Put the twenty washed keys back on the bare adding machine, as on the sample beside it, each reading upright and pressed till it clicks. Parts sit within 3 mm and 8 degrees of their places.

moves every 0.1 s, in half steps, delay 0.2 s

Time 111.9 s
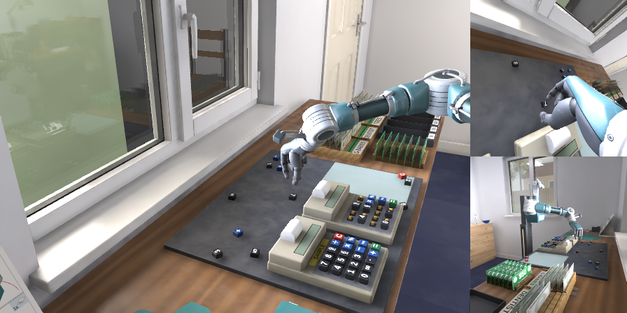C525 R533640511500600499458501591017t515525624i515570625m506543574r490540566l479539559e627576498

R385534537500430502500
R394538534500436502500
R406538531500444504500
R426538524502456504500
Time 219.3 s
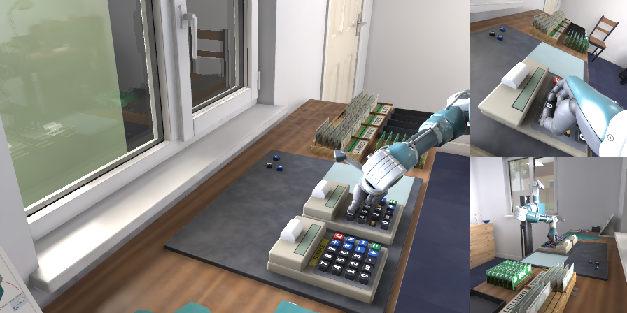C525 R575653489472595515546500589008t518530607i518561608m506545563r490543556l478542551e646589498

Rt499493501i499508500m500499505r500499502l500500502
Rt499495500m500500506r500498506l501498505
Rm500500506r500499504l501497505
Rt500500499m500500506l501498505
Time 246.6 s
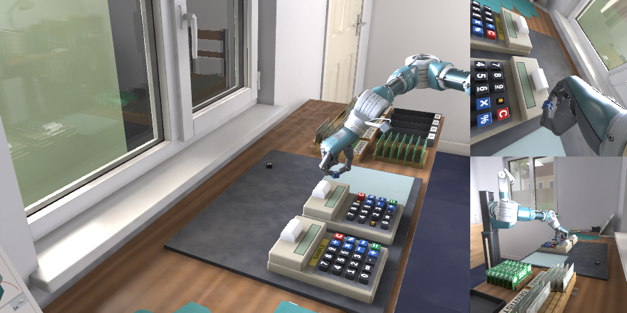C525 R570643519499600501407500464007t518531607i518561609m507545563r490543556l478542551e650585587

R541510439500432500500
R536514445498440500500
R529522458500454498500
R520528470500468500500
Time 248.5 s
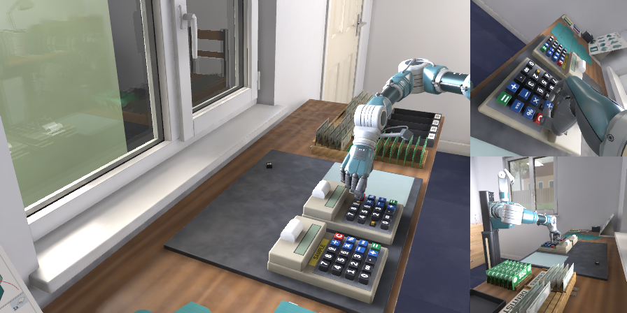C525 R583650501500600501452500412007t518531607i518561609m507545563r490543556l478542551e644588584

R498514496
R502514498500498498500
R502510498
hold
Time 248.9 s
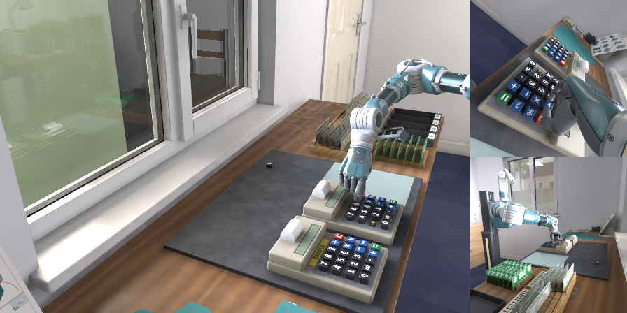C525 R582652501502600499455500411007t518531607i518561609m507545563r490543556l478542551e643588584

hold
hold
hold
hold
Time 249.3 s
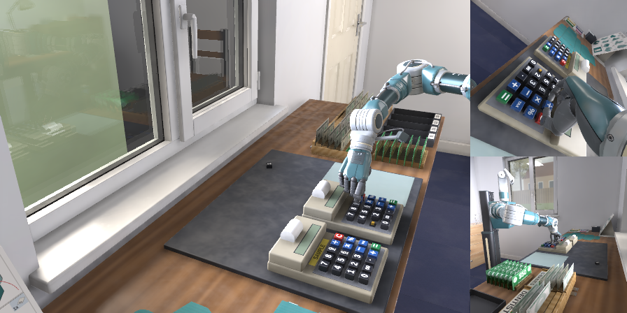C525 R582653501503600499455500411007t518531607i518561609m507545563r490543556l478542551e643588584

hold
Rt500503498i501496498
Rt500500501i500499500
Rt500499500i500501500
Rt500498500i500502500
Rt500497500i500504500m500500501
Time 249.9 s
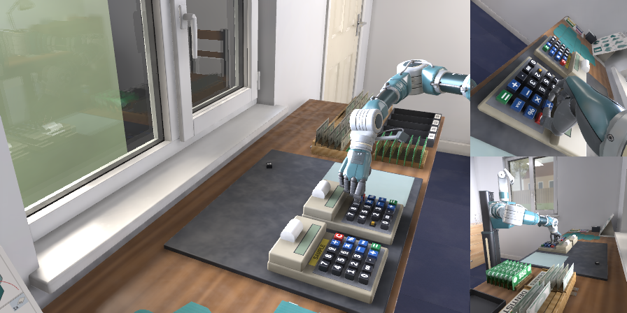C525 R582653501503600499455500411007t518531607i518561609m507545563r490543556l478542551e643588584

R502500498t499494500i499507499m500499504r500498502l500499502
Ri499507499m500499507r500499504l500499503
Rm500499507l501497504
Ri500502500m500500506r500499506l501499505
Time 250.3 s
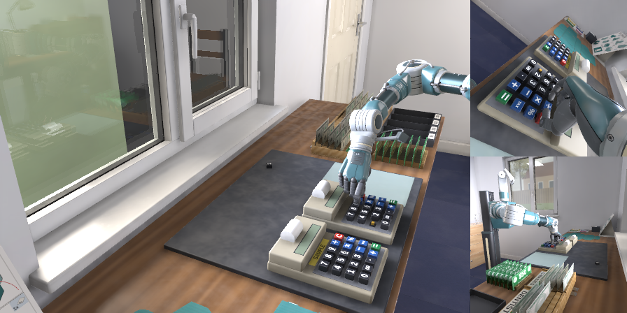C525 R582654500503600499455500411013t518527607i518565609m507545564r490542557l478541552e643588583

Rm500500504r500499505
R502496498m500500503r500499505l500501503
R502490498r500500502l500500502
R500480500500502500500r500500502
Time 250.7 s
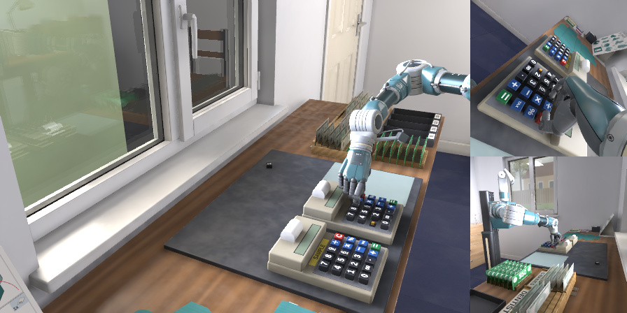C525 R582654501503600499455500411018t517524607i517570608m507544572r490540563l479539557e643589583

R496466504500506500500r500500501
R484458523500514500500
R466458549500528502500
R447468572500538502500
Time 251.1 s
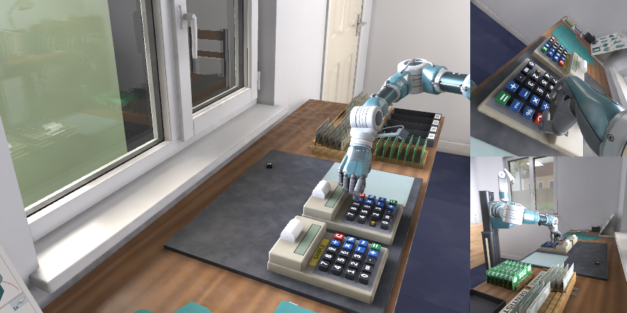C525 R582650501503600499454500411018t517524607i517570608m507544574r490540566l478539559e643587584

R437482587500540502500e521488510
R429494594502538500500e510492505
R429502594502536500500e504498502
R429506594502536502500e500502500
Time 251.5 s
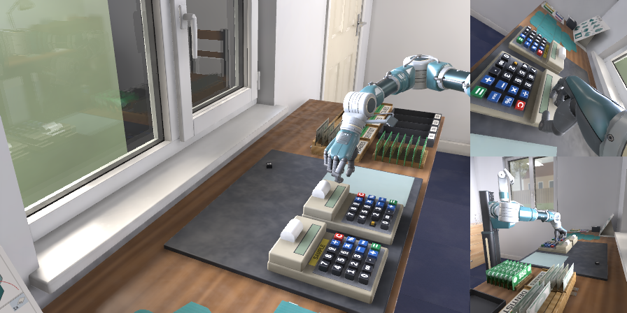C525 R572643515501600498435499424018t517524607i517570608m507544574r490540566l478539559e648584587

R431510596502534502500e494506496
R431512596502532502500e485506493
R431514594502532502500e479506490
R431516592502534502500e473506486
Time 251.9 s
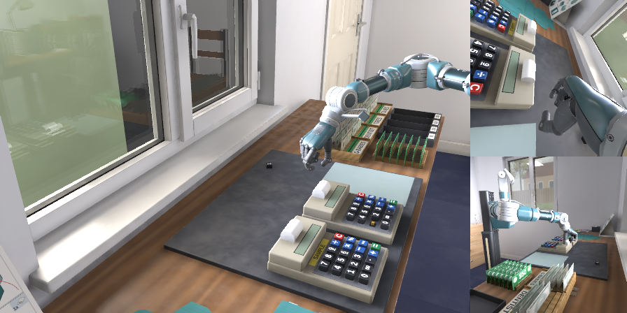C525 R555645537501600498416500446018t517524607i517570608m507544574r490540566l478539559e647585586

R431518594502534502500
R431520592502536502500
R433526591502538502500
R438532583502538502500
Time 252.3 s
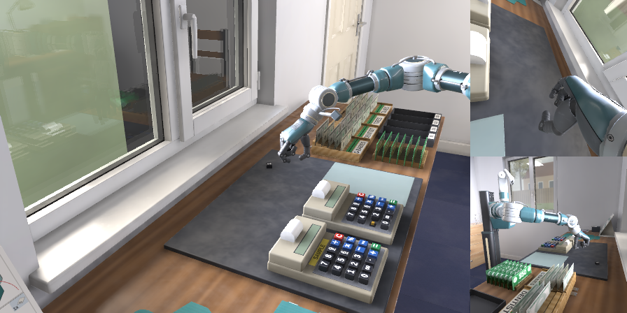C525 R542648554500600499407500464018t517524607i517570608m507544574r490540566l478539559e643586584

R447538572502536502500
R462540551504530502500
R478538528502520500500
R493526509502510500500
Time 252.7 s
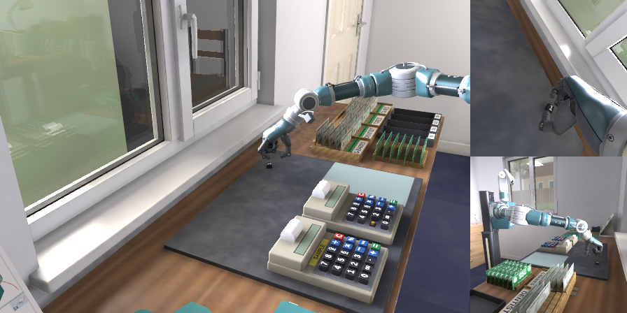C525 R529655572500600499401500490018t517524607i517570608m507544574r490540566l478539559e634590578

R500512500
hold
hold
hold
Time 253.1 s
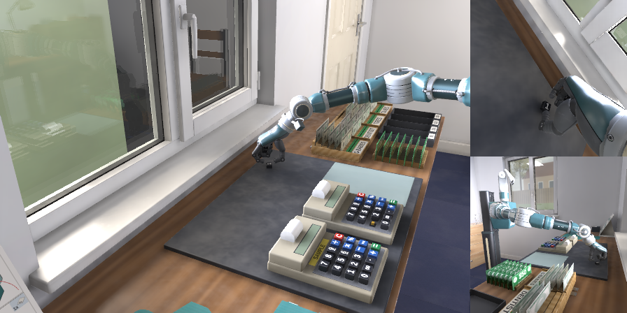C525 R526660577500600500400500499018t517524607i517570608m507544574r490540566l478539559e631593575

hold
hold
hold
R502496496
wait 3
